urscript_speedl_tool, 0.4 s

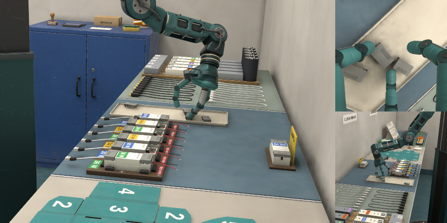R 88 428 1482, -37 93 9, -23 -19 95, 56, tips 0 -37 152, 31 18 152, -31 18 153. Base. Camera 462, 1 28 96, 100 -5 0

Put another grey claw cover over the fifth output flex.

speedl(in_tool([-0.003, -0.009, 0.016, 0.00, 0.00, 0.00]), a=5)
rq_move(177)
set_thumb([0.000, 0.013, 0.000])
set_index([-0.010, -0.005, 0.000])
set_middle([0.012, -0.007, -0.001])
set_base([0.000, 0.000, 0.000])
